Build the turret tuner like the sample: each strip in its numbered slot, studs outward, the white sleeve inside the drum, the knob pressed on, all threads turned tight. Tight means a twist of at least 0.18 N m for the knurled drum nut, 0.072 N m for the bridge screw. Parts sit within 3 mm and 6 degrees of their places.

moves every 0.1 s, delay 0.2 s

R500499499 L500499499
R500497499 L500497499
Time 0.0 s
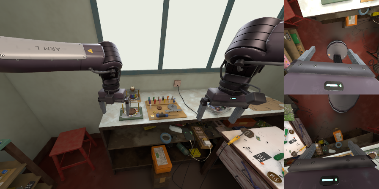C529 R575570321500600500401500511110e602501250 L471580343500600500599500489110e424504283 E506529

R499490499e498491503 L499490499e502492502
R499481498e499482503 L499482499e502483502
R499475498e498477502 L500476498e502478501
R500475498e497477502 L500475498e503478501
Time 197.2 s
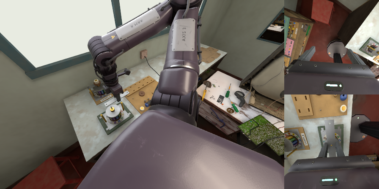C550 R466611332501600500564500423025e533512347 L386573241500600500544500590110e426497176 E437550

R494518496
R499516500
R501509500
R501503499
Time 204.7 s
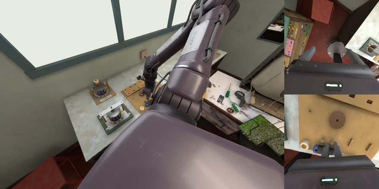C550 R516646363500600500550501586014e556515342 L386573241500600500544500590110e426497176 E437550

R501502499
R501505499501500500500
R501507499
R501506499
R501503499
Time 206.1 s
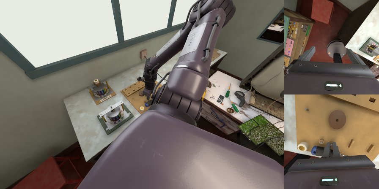C550 R516649363500600500550500586008e556517343 L386573241500600500544500590110e426497176 E437550

R498483498501497500500
R494474495501492500500
R486470490500482500500
R478470486499472500500
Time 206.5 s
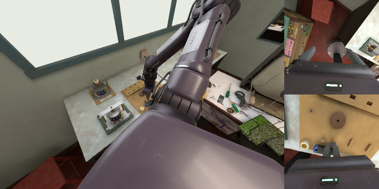C550 R516644362500600501547499588008e556515341 L386573240500600500544500590110e426497175 E437550

R471474483500463500500
R466478480500456500500
R463480478500454500500
R463480478500454500500e478492503
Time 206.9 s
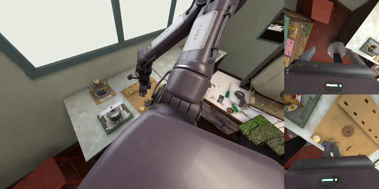C550 R507633357500600501511499599008e554507337 L386573241500600500544500590110e426497176 E437550

R464479478500453500500e477492503
R463479478499453500500e482500507
R464480478499454500500e481502507
R465482479500455500500e479502508
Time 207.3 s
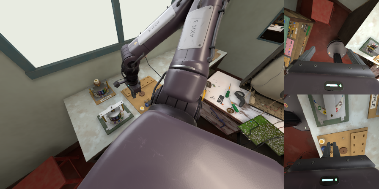C550 R489623347500600500436500577008e546504338 L386573241500600500544500590110e426497176 E437550

R470489482500461501500
R476497486499470501500e477502506
R485505491500482500500e482509511
R493510495500491500500
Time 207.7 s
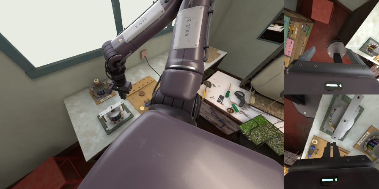C550 R476617340500600500405500530008e538504340 L386573241500600500544500590110e426497176 E437550

R499509499
R501505499500499501500
R501502499
hold
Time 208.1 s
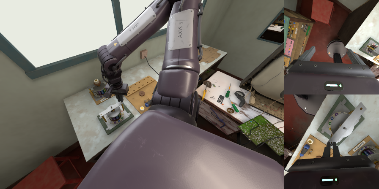C550 R471621337501600500401501512008e532507343 L386573241500600500544500590110e427497176 E437550

hold
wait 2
R501500499
R501502499
R501503499
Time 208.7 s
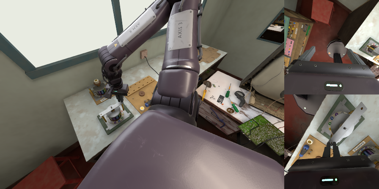C550 R471622337500600500401500512008e532507344 L386573241500600500544500590110e426497176 E437550

R501504499
R501504499501500500500
R501503499
hold
